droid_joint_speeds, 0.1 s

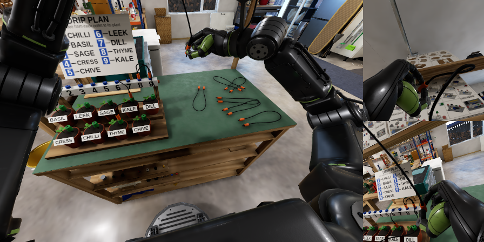R joints 77 55 -46 116 66 -55 89, 525 -123 348, 27 82 -49, 96 -20 19, 1, tips 18 34 106, 20 56 108, 7 44 65, -9 41 57, -21 41 52. L joints 103 4 -47 78 0 -48 68, 571 -72 671, 87 -49 -6, -14 -12 -98, 2, tips 18 -34 107, 19 -57 107, 7 -45 63, -10 -43 56, -22 -41 51. Torso joints 376. Base. Camera 100 -19 493, 65 -14 -74, -21 -98 0

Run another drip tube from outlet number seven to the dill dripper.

[0.27, -0.45, -0.11, -0.38, -0.25, -0.28, 0.17, 1.00, 0.000, 0.000, 0.000, 0.000, 0.000, 0.000, 0.000, 0.010, 0.000, -0.010, 0.008, -0.004, 0.000, 0.000, 0.000, -0.51, 0.20, 0.12, 0.62, -0.09, -0.56, 0.26, 1.00, 0.000, 0.000, 0.000, 0.000, 0.000, -0.010, 0.000, 0.000, 0.000, 0.000, 0.000, 0.000, 0.000, 0.000, 0.000, 0.002, 0.000, 0.000, 0.00]
